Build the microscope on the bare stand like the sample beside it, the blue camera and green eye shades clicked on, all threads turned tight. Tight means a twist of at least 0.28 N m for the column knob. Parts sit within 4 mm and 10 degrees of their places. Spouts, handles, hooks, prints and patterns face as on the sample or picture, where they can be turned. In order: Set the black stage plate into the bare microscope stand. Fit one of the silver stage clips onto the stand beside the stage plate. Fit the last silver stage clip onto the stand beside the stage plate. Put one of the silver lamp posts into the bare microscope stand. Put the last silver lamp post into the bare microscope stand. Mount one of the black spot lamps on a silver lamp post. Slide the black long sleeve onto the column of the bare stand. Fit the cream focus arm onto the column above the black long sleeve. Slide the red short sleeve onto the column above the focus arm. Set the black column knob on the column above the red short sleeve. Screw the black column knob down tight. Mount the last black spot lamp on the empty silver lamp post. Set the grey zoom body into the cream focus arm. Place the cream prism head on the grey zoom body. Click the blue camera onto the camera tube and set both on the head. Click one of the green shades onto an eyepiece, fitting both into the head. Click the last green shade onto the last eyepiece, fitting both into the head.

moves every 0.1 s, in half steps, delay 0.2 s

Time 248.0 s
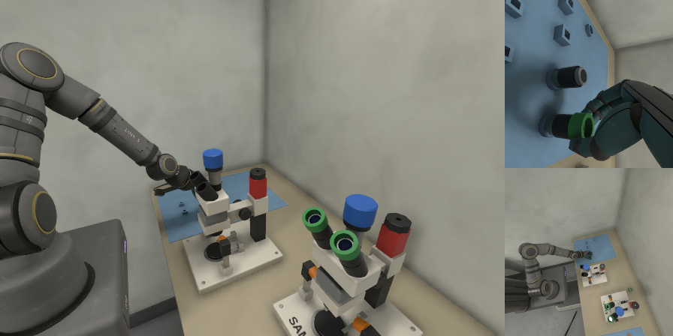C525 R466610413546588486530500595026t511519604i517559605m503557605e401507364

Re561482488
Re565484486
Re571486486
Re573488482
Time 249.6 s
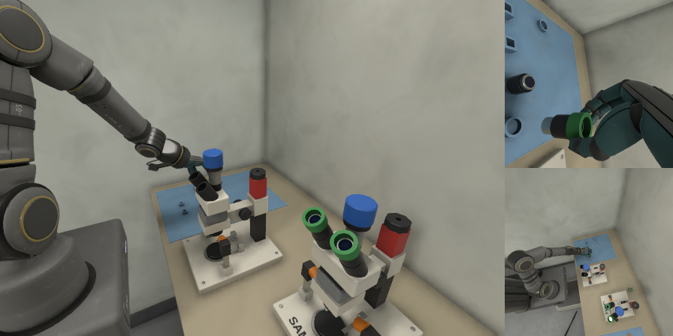C525 R466588410541590487556487582027t511519604i518559605m504558605e413492343

R491444456520546503500t503525492i499483495m500491497
R492446454519546502500t503527491i499482494m500490497
R490448453519548502500t504529490i498481494m500490496
R490448453519548502500
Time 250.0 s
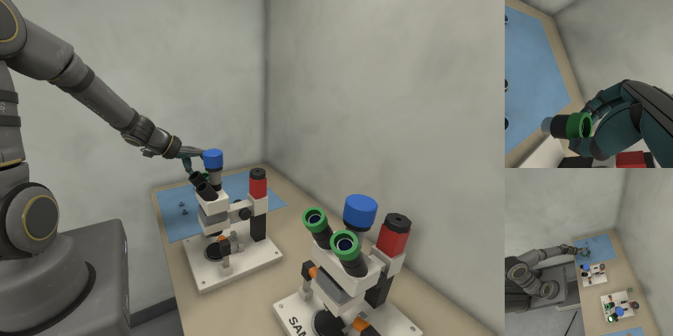C525 R464578402535593488577479560026t511519604i519559605m504558605e413489333

R490448450518548503500
R490450450516548502500
R490450450516548502500
R490450453515548504500
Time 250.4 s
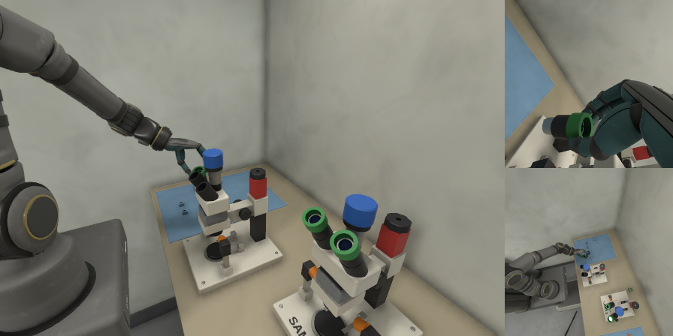C525 R462570394531594488590475535026t512519604i517559605m503557605e413487325

R490448453515548504500
R492448451515548504500
R490450450513548502500
R490450450513548502500
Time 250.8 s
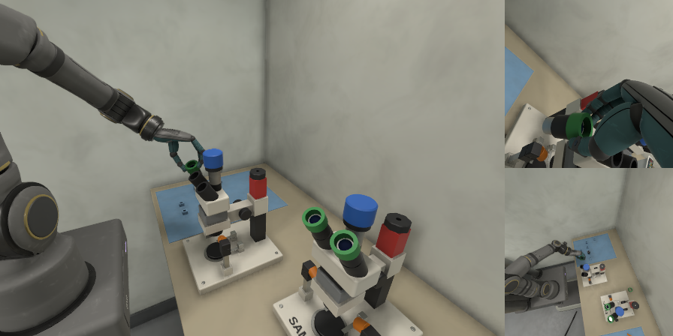C525 R460563388526596489596475511026t512519604i517559605m503557605e414487318

R489450452512548504500
R492450451512548504500
R492450451512550504500
R492450454510550503500
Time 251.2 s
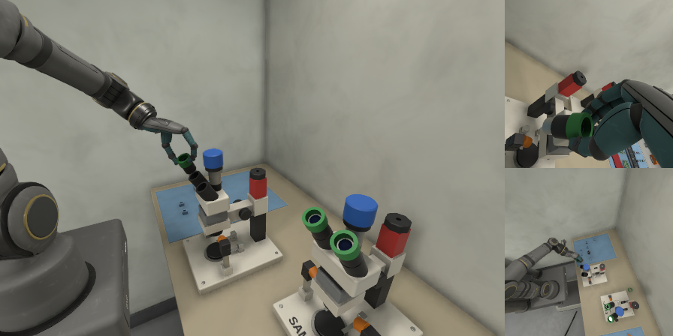C525 R458555380522597490596477484026t512519604i517559605m503557605e414487313

R492454454509550504500
R494456455509550504500t502529490
R497464458509548504500
R500470463508548503500t502527491i500482494
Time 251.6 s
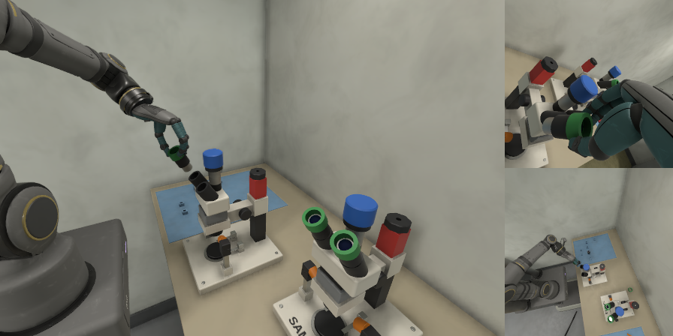C525 R456546372516598491587481454026t511519604i517559605m503557605e415487310

R508490473508548503500t501520494i501486496m501493498
R516512485506546505500
R521528496505538504500
R523532502503528502500t502521494i499487496
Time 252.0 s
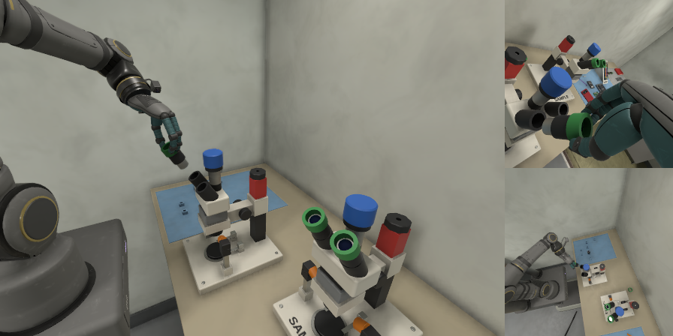C525 R457544368513599492574485434027t510519604i518559605m504558605e414487312

R516524505502518501500
R510514503
hold
Rt504521494
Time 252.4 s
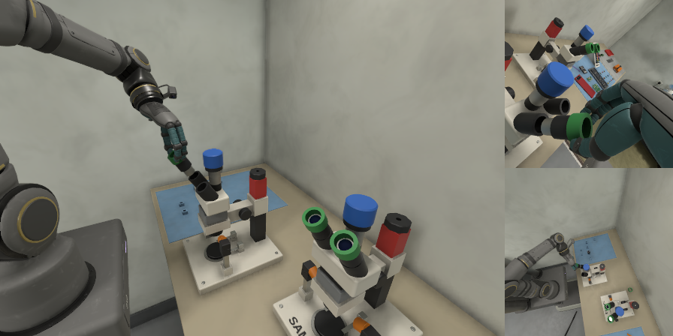C525 R460549368510599491565487425027t510519604i518558605m504558605e414487317

hold
hold
hold
hold
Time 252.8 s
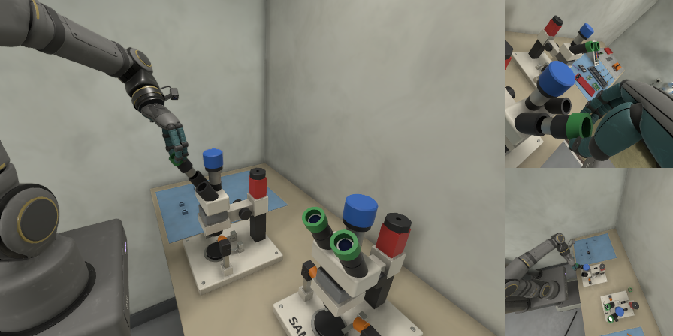C525 R460549368510599491564487425027t511519604i518559605m504558605e414487318

R503500500
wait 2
R503502500501500498500
R503504502501500496500
R503508502502502494500
R505510504
R506512502
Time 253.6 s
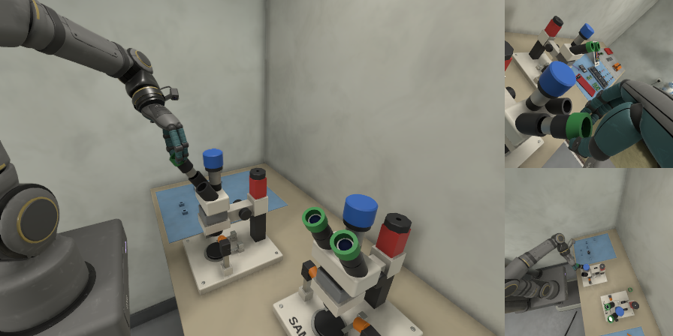C525 R460549369512599492564486425027t511519604i518559605m504558605e414487318

R509512502
R509512502
R510512503
R508512503
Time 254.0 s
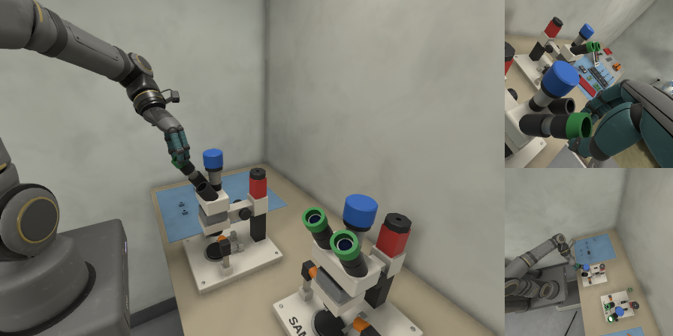C525 R461552369513599492563486424027t511519604i518559605m504558605e414487319

R508512503
R508512503
R509512502
R509510502
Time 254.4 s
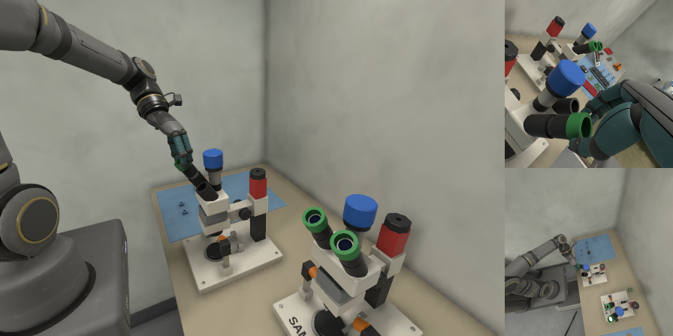C525 R462553370513599492563486424027t511519604i518559605m504558605e414487321

hold
hold
Rt504524493i499485496m500491497
Rt505526491i499483495m500490496
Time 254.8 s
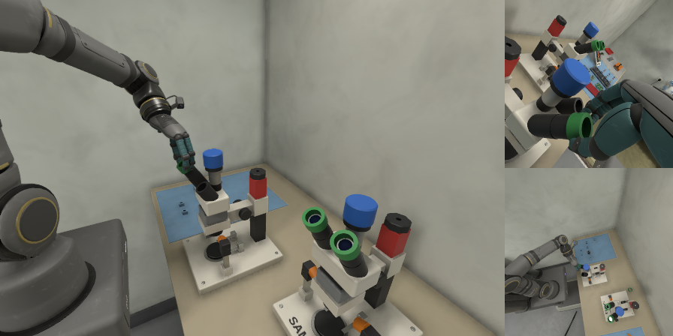C525 R462555370513599492563485424027t511519604i518559605m504558605e414487322

R503500500t505529490i499481494
Rm500490496
hold
hold
hold
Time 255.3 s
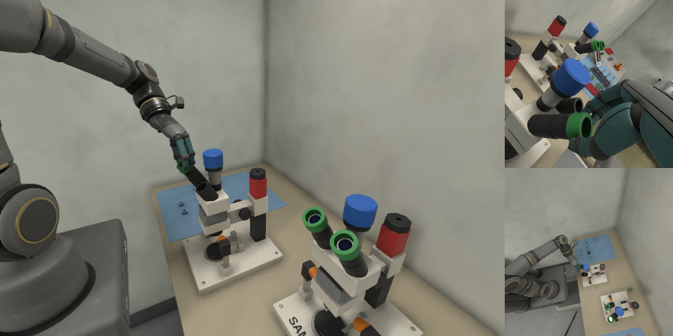C525 R462555370513599492563486424028t511518604i518559605m503558605e414487322

hold
Rt503521494i499487496m500493497
Rt501506499i500496499m500498499
Rt500499500i500501500m500501500
Rt500499500i500501500m500501500
Rt500499500i500502500m500502500
Rt500498500i500502500m500502500
Rt501494500i500506500m500506500
Rm500506500
Rt501497500
Rt501500500
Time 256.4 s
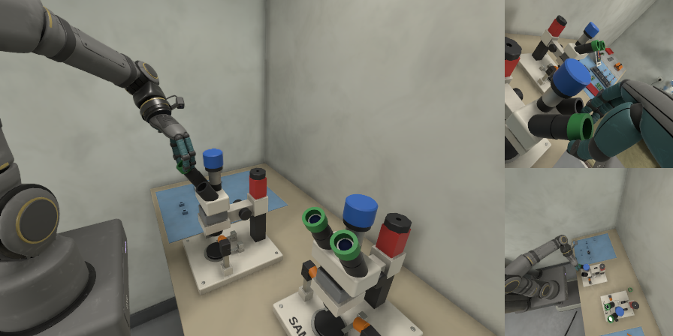C525 R463555370513599492563486424040t512512604i518565605m503564605e414487322

R501494498t501498500i500503500m500503500
R499478502t501497500i500504500m500505500
R496454502t500497500
R495428504
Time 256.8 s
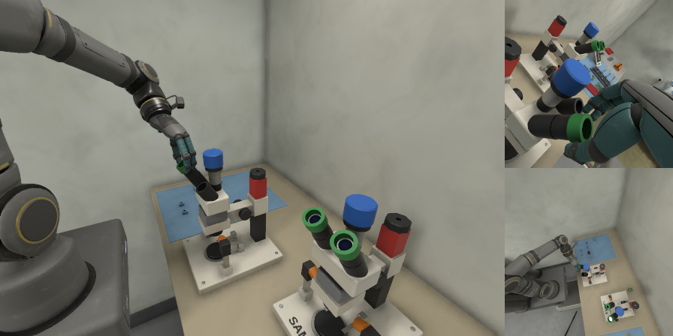C525 R462554370513599492563486424046t513510604i518568605m503568605e414487321

R496414502
R499418502
R501434498
R501460498
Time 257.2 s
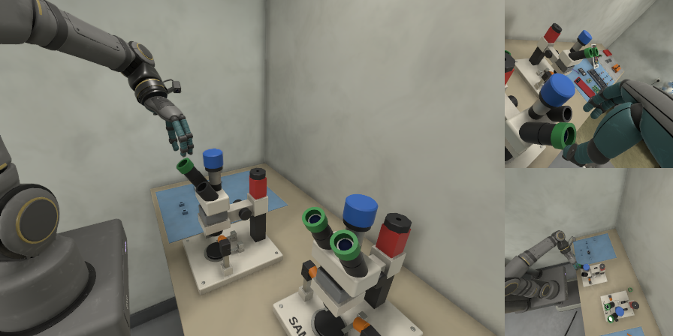C525 R461542371513599492563486424049t513508604i518570605m503571605e414487319

hold
hold
R503498500
hold
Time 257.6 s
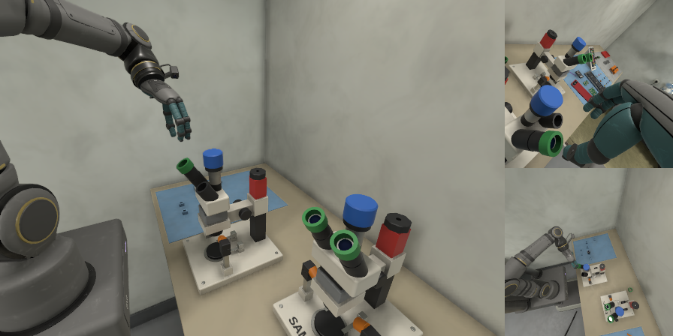C525 R461537371513599492563486424049t513508604i518570605m503571605e414487318

hold
B502495500
B507483500
B513468500
B518457500
B520453500
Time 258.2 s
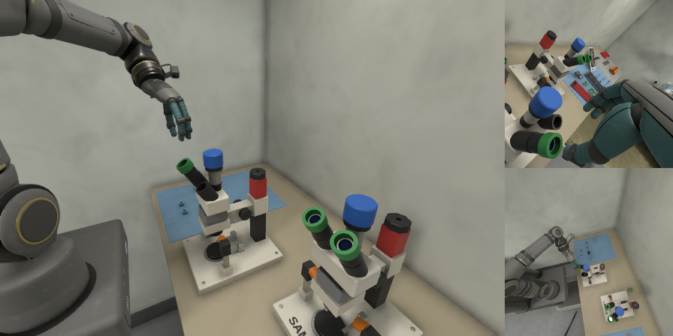C525 R464537369513599492563485424049t513508604i518570605m503571605e419487314

B519456501
B514468501
B507484500
hold
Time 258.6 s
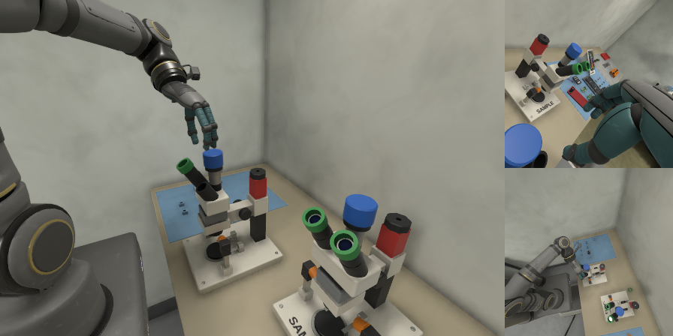C525 R480537355513599492564486424049t513508604i518570605m503571605e433487302

hold
hold
hold
hold
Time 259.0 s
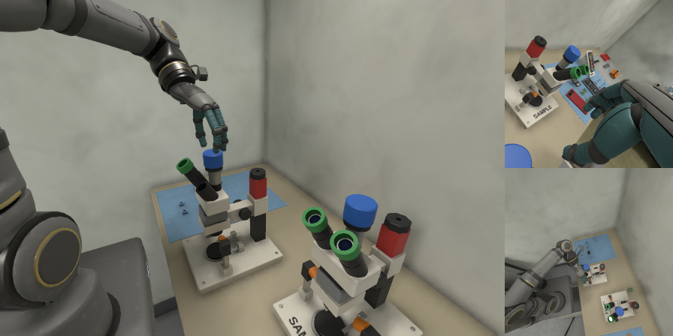C525 R481537354513599492563486424049t513508604i518570605m503571605e434487301

hold
R501480498499496502500
R506462499497492500500
R529458502495482504500
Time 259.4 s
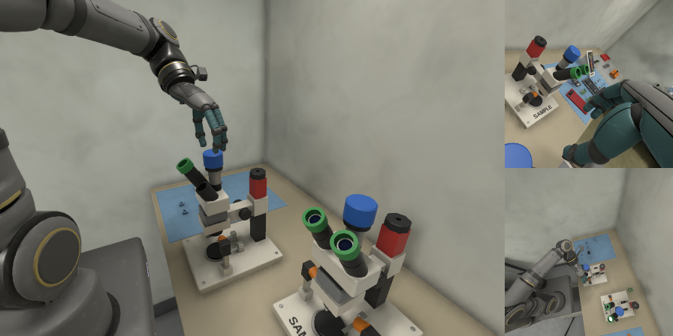C525 R481536354513599492564486424049t513508604i518570605m503571605e434487301

R554476505492472504500
R582516507488466506500
R598554509488464506500
R608582509488466506500
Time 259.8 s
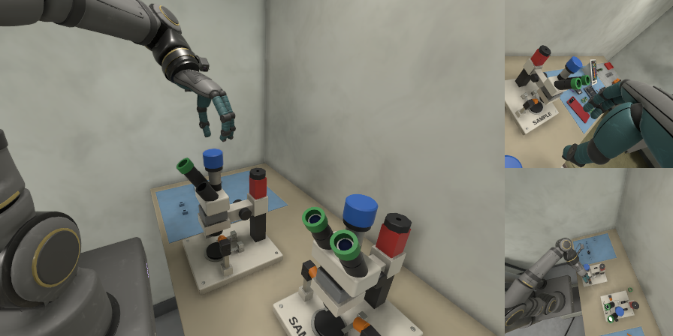C525 R487532355512599490573484433049t513508604i518570605m503571605e434487301

R610594510491468506500
R610598510491468506500
R608600509492468507500
R608600509492466507500
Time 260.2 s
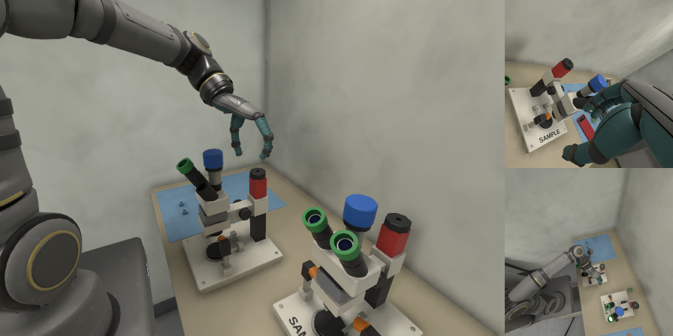C525 R507547357511598485585483451049t513508604i518570605m503571605e436487309

R610600507492466507500
R608600509492466507500
R610600507492468507500
R608600509492468507500
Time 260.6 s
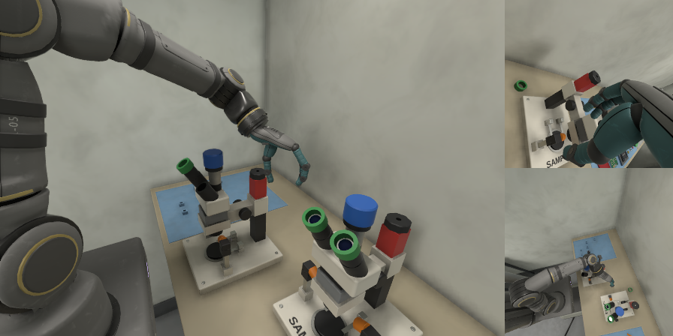C525 R524563358509598481594485468049t513508604i518570605m503571605e441490321

R610600510492468507500
R610600510491468508500e572562567
R610602510493468510500e580568557
R608602509493468510500
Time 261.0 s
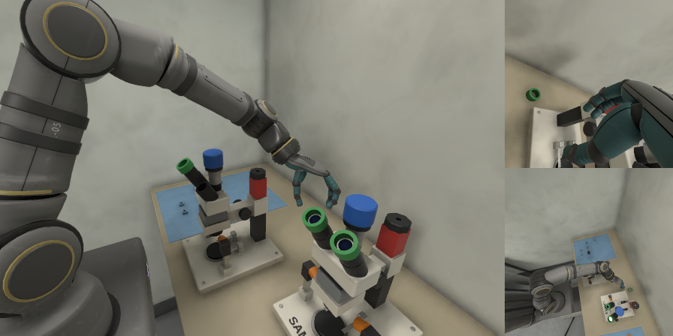C525 R539577360508597478598488483049t513508604i518570605m503571605e451498332

R608602509493468510500
R608602509493468510500
R607602508493468510500
R600602507494468508500
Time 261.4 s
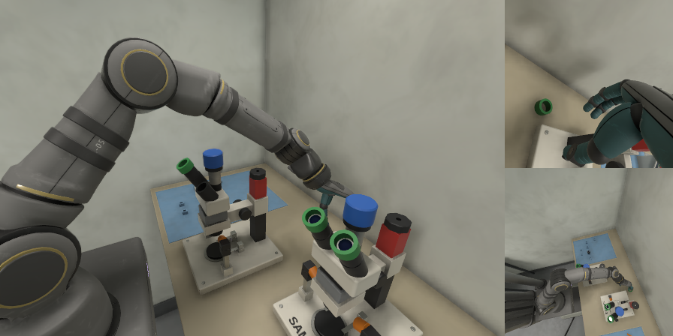C525 R558595362507596474600494503049t513508604i518570605m503571605e465511338

R585600507496470509500
R559586504497478508500
R532568501498484506500e546560479
R513542500e524532485
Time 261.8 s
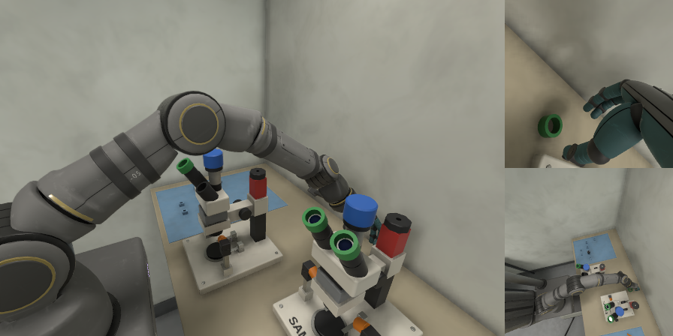C525 R571610363506595471598499519049t513508604i518570605m503571605e480527337

Re513512490
hold
hold
hold
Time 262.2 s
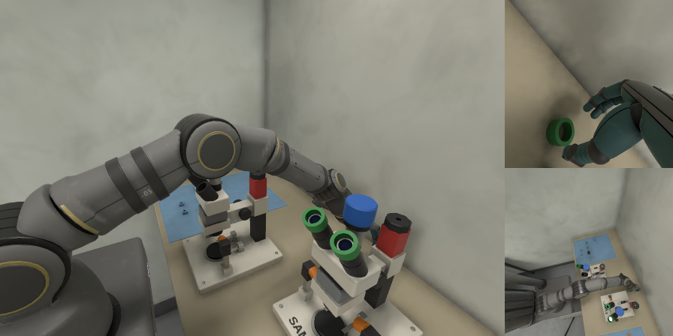C525 R571614363506595471598500521049t513508604i518570605m503571605e483531335

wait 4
R498498499
hold
hold
hold
R498510499
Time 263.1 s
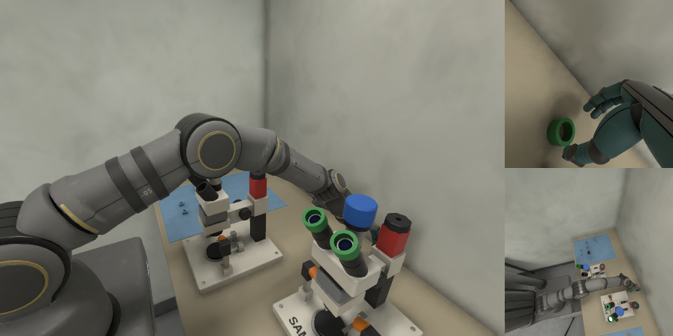C525 R571614363506596471598500521049t513508604i518570605m503571605e483530335

R498522496
R498532496
R498534496
R498532499
R498526499
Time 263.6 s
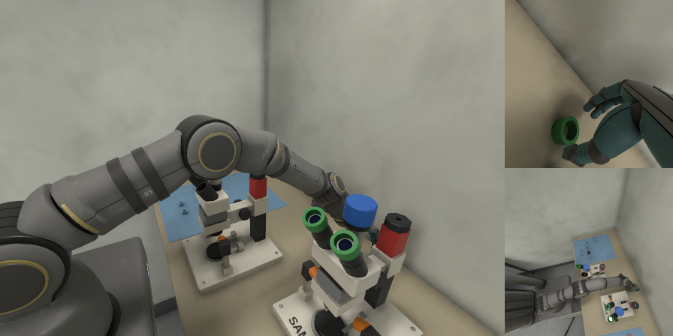C525 R571618362506596471598500521049t513508604i518570605m503571605e483532335

R498518499
hold
hold
Rt500504500i500497500m500497500
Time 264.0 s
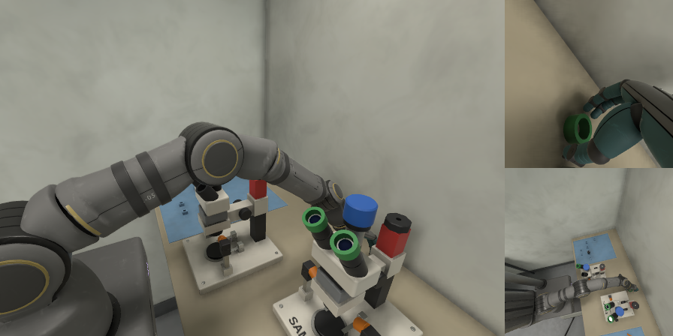C525 R571621362506596471598500521049t513508604i518570605m503571605e484534336

R501500498t500509500i500492500m500492500
Rt500513500i500488500m500488500
Rt500511500i500488500m500488500
Rt500501500i500499500m501500500
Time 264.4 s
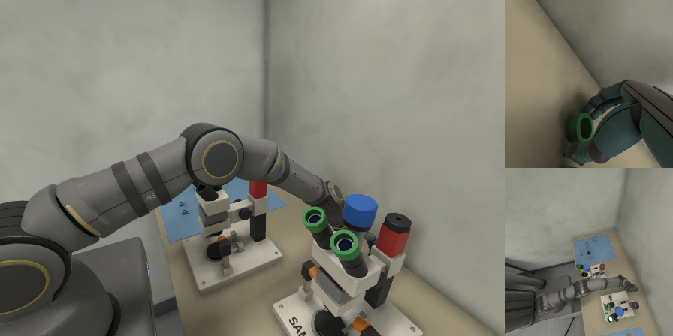C525 R571621362506596471598500521035t513516605i518563605m503563605e484535336

Rt501506499i499496499m500501500
Rt501514497i499492498m500499499
Rt502518495i499489497m500495498
Rt501516495i500488497
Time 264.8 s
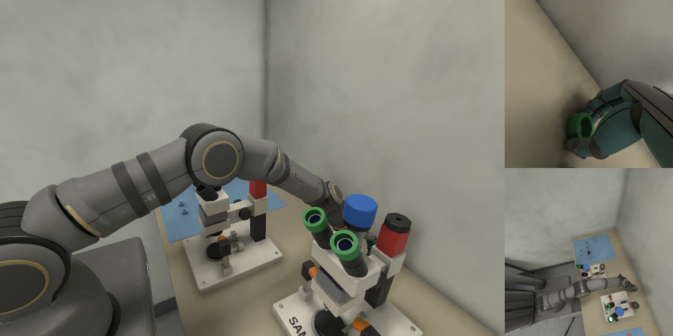C525 R571621362506596471598500521030t513518605i518561605m503561605e484535336

Rt502517495i500485496m500493498
hold
Rt502518495
hold
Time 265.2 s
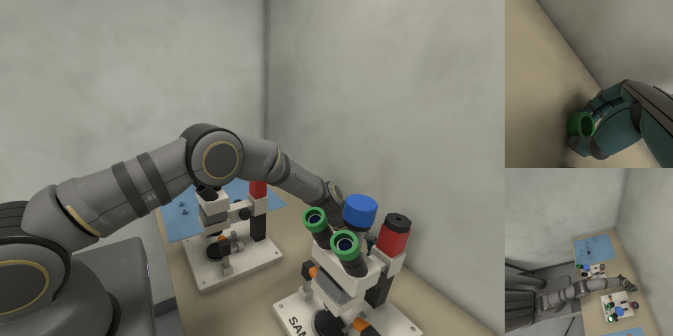C525 R571621362506596471598500521027t513520604i518560605m503559604e484535336

hold
R500484500t502520494i499485496
R500464500
R500434500
R495414504
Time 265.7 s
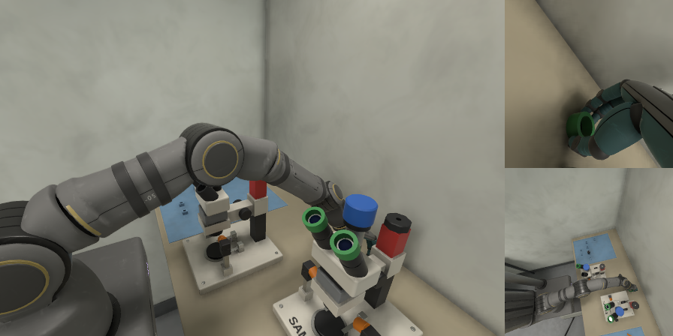C525 R571620362506596471598500521027t513520604i518560605m503559604e484533336

R477410528
R452420557e460448517
R429444584
R417466600
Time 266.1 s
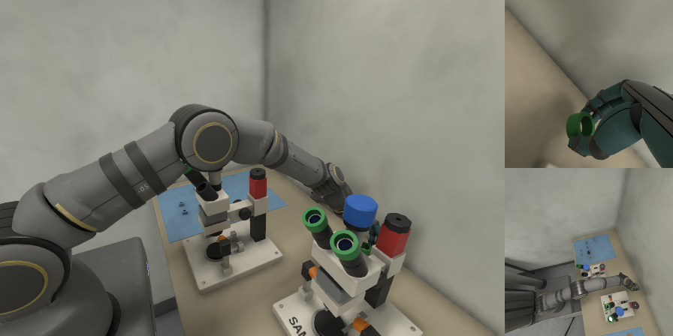C525 R568607366506596471598500521027t513520604i518560605m503559604e481525334

R411482605
R411490608
R409494607e454506548
R407496607
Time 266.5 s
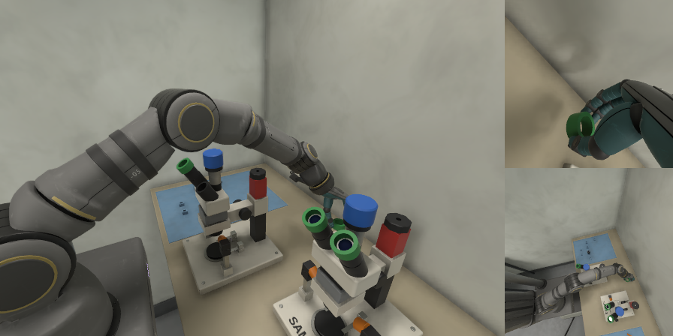C525 R554602382506596471598500521027t513520604i518560605m503559604e473522341

R401496601
R395496593
R387496583
R380496573
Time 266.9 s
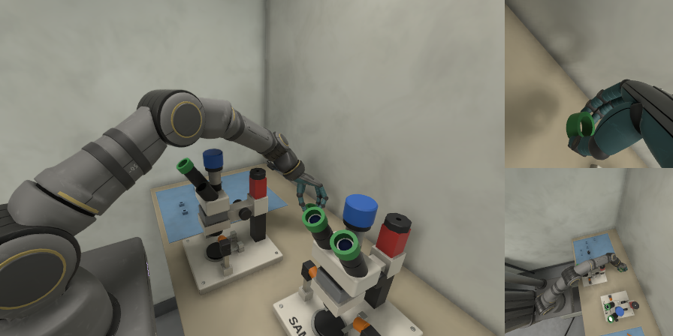C525 R539602399506596471598500521027t513520604i518560605m503559604e466523349

R373496559e438484526
R367496550e433480522
R365496543
R364496541
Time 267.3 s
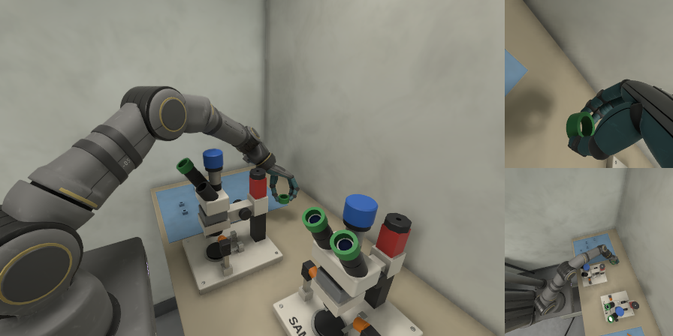C525 R516601410506596471598500521027t513520604i518560605m503559604e456521353

R366496539
R366498539
R366496539
R366496539
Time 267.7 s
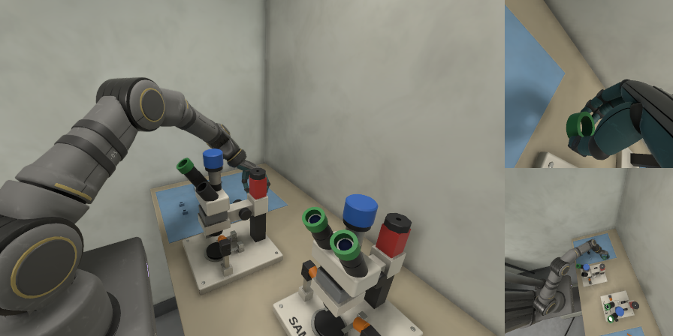C525 R494601417507596471598500521027t513520604i518560605m503559604e447519355

R364496538e441512518
R366500539
R372508537
R385516533
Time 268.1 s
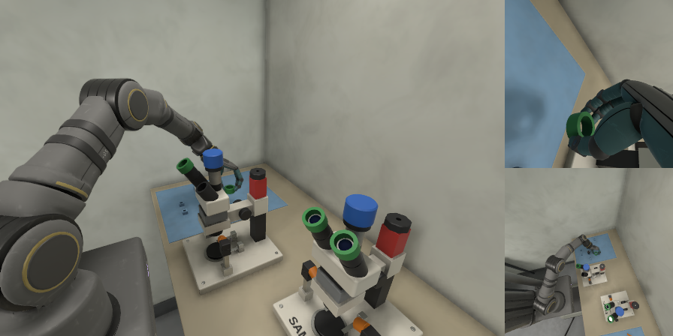C525 R475600423506596471598500521027t513520604i518560605m503559604e438520358

R420528523
R456534512
R486530502
hold
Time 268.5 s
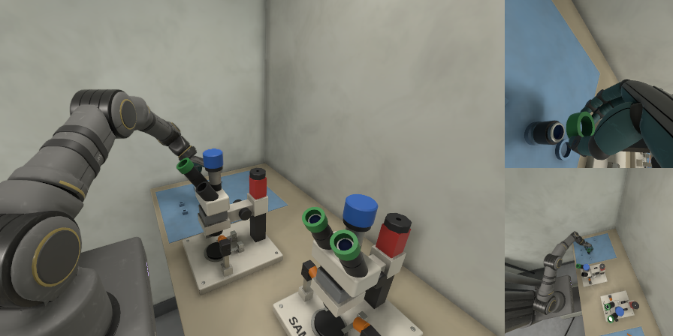C525 R459605427506596471598500521027t513520604i518560605m503559604e432526361

hold
hold
hold
hold
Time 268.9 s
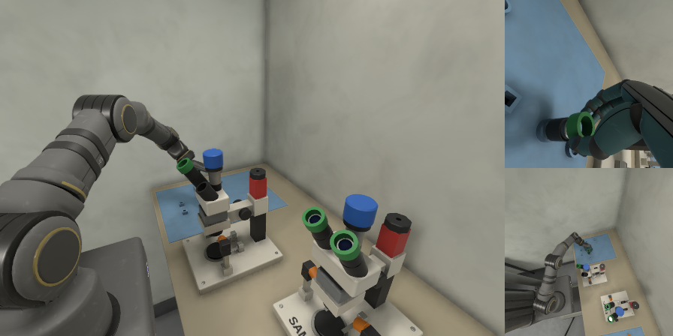C525 R459606427506596471598500521027t513520604i518560605m503559604e432527361

hold
hold
R503498500
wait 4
R500502497
R498506496
R498510496
R500512497
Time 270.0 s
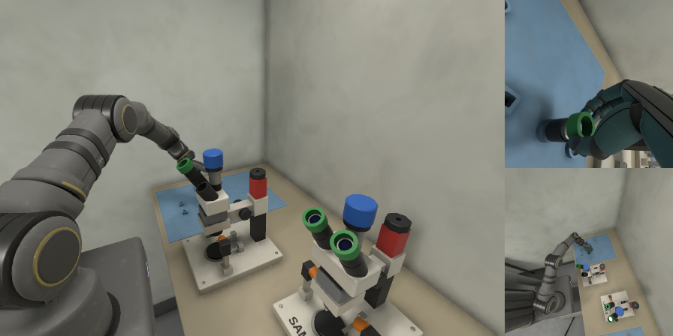C525 R459607427506596471598500521027t513520604i518560605m503559604e432527361

R501512498m501495499
R501512498
R501512498
R501510498
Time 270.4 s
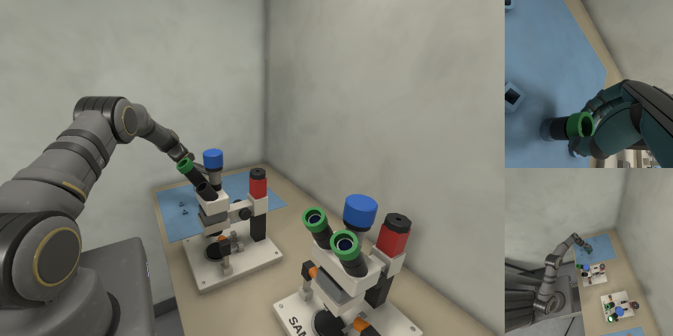C525 R459609427506596471598500521027t513520604i518560605m504560605e432528362

R501508498
hold
R501506498
R501500498
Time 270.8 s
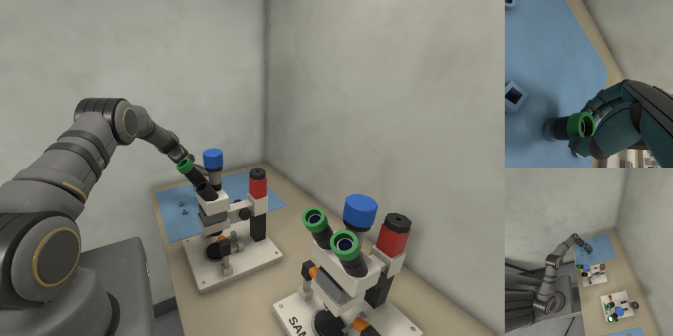C525 R459610427506596471598500521027t512520604i518560605m504560605e432529362

hold
hold
R501500498
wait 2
R501506498t504523493i499482495m500493498
R501510498t504527490i499479493m500491497
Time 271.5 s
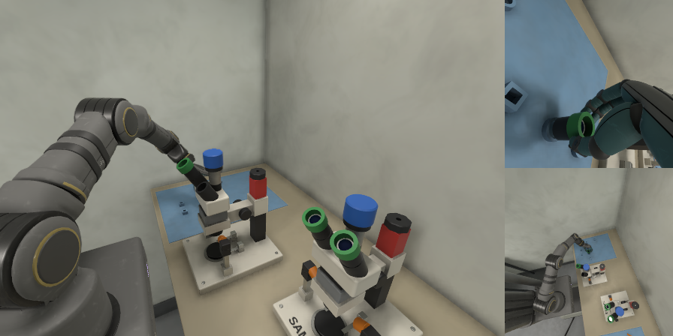C525 R459610427506596471598500521027t512520604i518560605m504559605e432528362

R501514498t504528490
R501518498
hold
hold
hold
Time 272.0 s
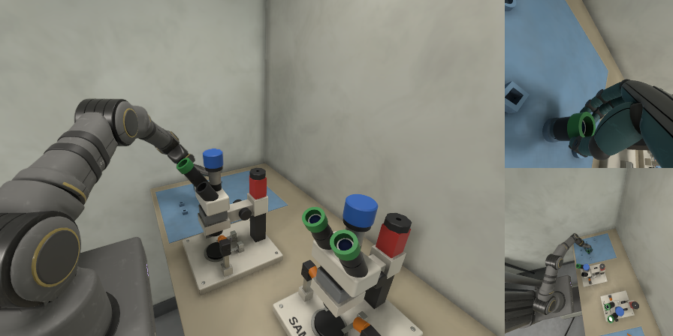C525 R459610427507596472598500521026t511520604i519559605m503559604e432529362

R501496498t507529489m501492498
R501478498
R501458496
R501436496501502498500
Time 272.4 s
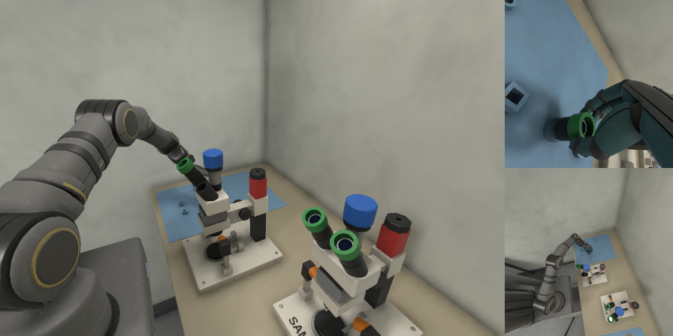C525 R459610427506596471598500521026t512520604i519559605m504559605e432529362

R502410491502506497500
R502390491505510494500
R502370487506514492500
R501358486507516490500e488444466
